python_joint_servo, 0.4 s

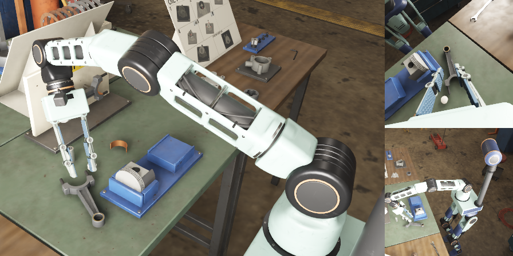R joints -9 66 -26 51 33 100 15, 558 47 92, -50 25 -83, 47 88 -2, 36. Torso joints 401. Base. Camera -18 589 788, 38 -71 -59, -85 -52 9
arm.servo_j([-0.150, 1.156, -0.446, 0.896, 0.580, 1.752, 0.261])
arm.gripper.move(0.036)
torso.move(0.401)
base.move(0.000, 0.000, 0.000)

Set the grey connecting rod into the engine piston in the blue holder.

arm.servo_j([-0.131, 1.223, -0.426, 0.805, 0.582, 1.772, 0.250])
